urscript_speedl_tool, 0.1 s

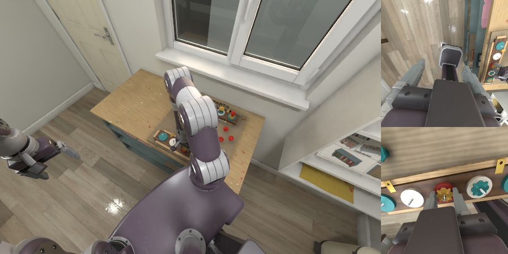R -33 826 377, 0 100 0, 87 0 -49, 40. L -451 490 157, 0 100 0, 73 0 68, 94. Base. Head -43 57. Camera 885, 0 84 54, 100 0 0

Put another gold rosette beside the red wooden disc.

speedl(in_tool([0.000, 0.000, 0.000, 0.00, 0.00, 0.00]), a=5) # right
rq_move(105) # right
speedl(in_tool([0.000, 0.000, 0.000, 0.00, 0.00, 0.00]), a=5) # left
rq_move(0) # left
set_base([0.000, 0.000, 0.00])
set_head([0.00, 0.00])
